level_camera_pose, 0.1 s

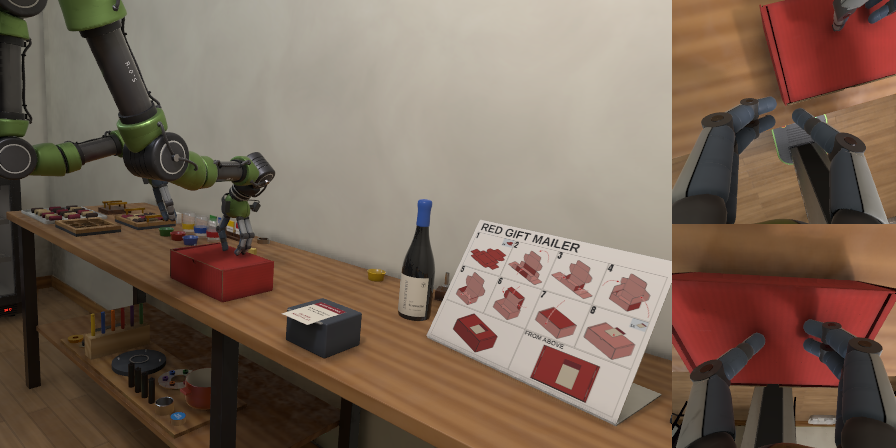R -266 356 1423, -3 100 -4, 82 0 -58, 42, tips 0 -30 146, 12 30 147, -12 29 147. L -452 280 1453, 29 96 7, 45 -7 -89, 17, tips 0 18 146, 12 -17 147, -12 -17 147. Base. Camera 463, 1 19 98, 100 -7 0
R433589606497600496582500442042t500500500i500500500m500500500 L387570613529596507545493411017t500500500i500500500m500500500 B500500500

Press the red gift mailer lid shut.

R437576599497600496582500442029t500508500i500494500m500494500 L380568632518597516570499429018i500499500
